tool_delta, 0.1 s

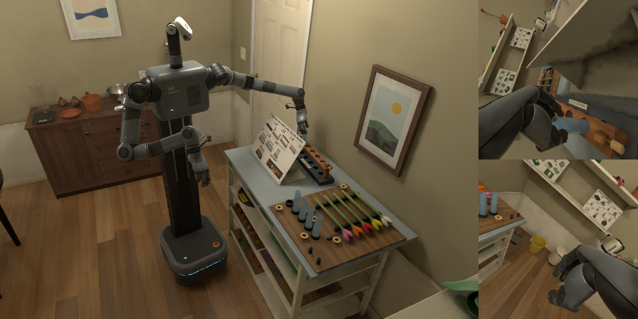R -160 892 1141, -1 100 1, 41 1 -91, 25, tips 17 26 123, 25 67 125, 6 68 125, -13 40 67. L 422 990 1791, 40 91 -8, 20 0 98, 23, tips 16 -28 123, 25 -67 124, 6 -69 124, -14 -43 57. Base. Camera 1186, 0 56 83, 100 0 0

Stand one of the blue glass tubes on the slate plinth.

R500500500t500500500i500500500m500501500r500500499 L510500523500500500485t501483495i499507498m500512495r500500500 B500500500
